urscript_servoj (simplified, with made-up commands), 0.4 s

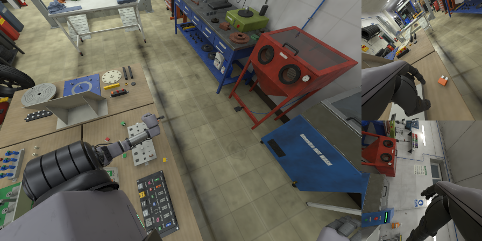R joints -11 52 135 154 46 -163, 509 -376 1269, 72 -62 -30, 67 53 52, 96, tips 15 -12 123, 26 105 124, 5 106 125, -16 106 122, -40 102 103. L joints -16 28 91 -11 -76 96, 307 547 925, -1 0 -100, -8 -100 0, 23, tips 14 -20 124, 23 -73 126, 5 -44 74, -11 -40 66, -27 -37 59. Torso joints 667. Base. Camera 201 51 1763, 31 38 -87, 78 -63 0
right: servoj([-0.1991, 0.9004, 2.3507, 2.6925, 0.8052, -2.8450])
right: rq_move(0)
right: set_thumb([0.015, -0.012, 0.123])
right: set_index([0.026, 0.105, 0.124])
right: set_middle([0.005, 0.106, 0.125])
right: set_ring([-0.016, 0.106, 0.122])
right: set_little([-0.040, 0.102, 0.103])
left: servoj([-0.2859, 0.4853, 1.5924, -0.1897, -1.3224, 1.6738])
left: rq_move(193)
left: set_thumb([0.014, -0.020, 0.124])
left: set_index([0.023, -0.073, 0.126])
left: set_middle([0.005, -0.044, 0.074])
left: set_ring([-0.011, -0.040, 0.066])
left: set_little([-0.027, -0.037, 0.059])
set_torso([0.667])
set_base([0.000, 0.000, 0.0000])

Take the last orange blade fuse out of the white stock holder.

right: servoj([-0.1988, 0.8994, 2.3507, 2.6922, 0.8051, -2.8460])
left: servoj([-0.3255, 0.5489, 1.5724, -0.1132, -1.0947, 1.4428])
left: rq_move(188)
left: set_thumb([0.015, -0.019, 0.124])
left: set_index([0.023, -0.075, 0.126])
left: set_middle([0.005, -0.044, 0.073])
left: set_ring([-0.012, -0.040, 0.066])
left: set_little([-0.027, -0.038, 0.059])
set_base([0.000, 0.000, 0.0001])
